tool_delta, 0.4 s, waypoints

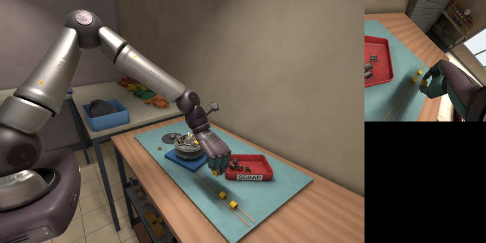R 99 387 481, 0 100 0, 67 0 -75, 4, tips 15 33 124, 16 59 125, 7 44 63, -9 41 57, -21 40 52. Base. Camera 502, -1 41 91, 100 3 0

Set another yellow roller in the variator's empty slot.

R531394474501500463496t502515495i502487495m500501499r499502498l500501499 B500500500
